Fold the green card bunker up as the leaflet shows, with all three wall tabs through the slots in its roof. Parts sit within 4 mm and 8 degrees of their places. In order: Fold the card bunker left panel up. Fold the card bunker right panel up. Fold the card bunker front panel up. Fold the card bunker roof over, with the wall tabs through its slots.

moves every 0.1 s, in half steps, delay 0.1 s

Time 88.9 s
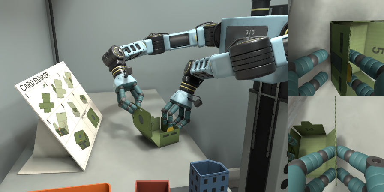C517 R489569443536576447413507451000t518494630i519506630m481506630r481494630e513520535 L524588450459588477423453456023t519520631i519481631m481480630r481519631e566519392

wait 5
L499496498
L493490496
L489476495
L488462497
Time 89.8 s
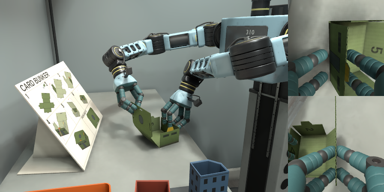C517 R489569443536576447413507451000t518494630i519506630m481506630r481494630e513520535 L523588450459588477423453456023t519520631i519481631m481480630r481519631e566519391

L486450506
L481442517
L467448536
L454460554498500501500t500496500i500503500m500503500r500496500
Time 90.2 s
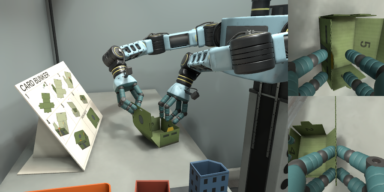C517 R489569443536576447413507451000t518494630i519506630m481506630r481494630e513520535 L520580451459588477423453456023t519520631i519481631m481480630r481519631e565516392

L446476566t500490500i500509500m500509500
L444488574t500495500i500504500
L447500572t500496500i500504500m500504500r500496500
L450508567t500497500i500503500m500504500r500496500
